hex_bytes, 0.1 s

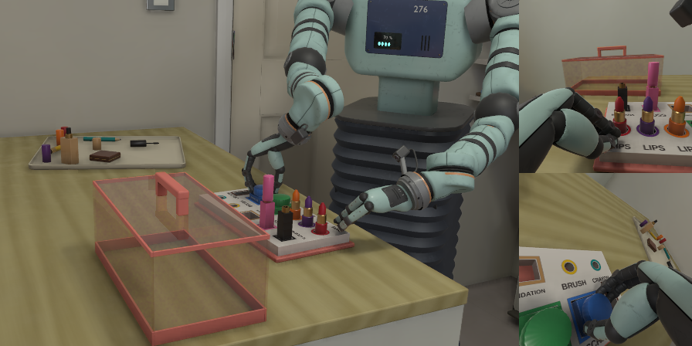R 20 346 1132, 0 100 0, -89 0 46, 32, tips 12 16 104, 21 60 105, 5 61 106. L 149 354 977, -70 66 25, 53 25 81, 0, tips 10 -34 103, 18 -39 104, 3 -42 105. Base. Camera 1195, 1 27 96, 100 -4 0

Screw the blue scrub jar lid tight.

8098058017FE8006BA95C8008008007FC80D80080180D801800800800800800800FFF800800800800800800800800800800800800
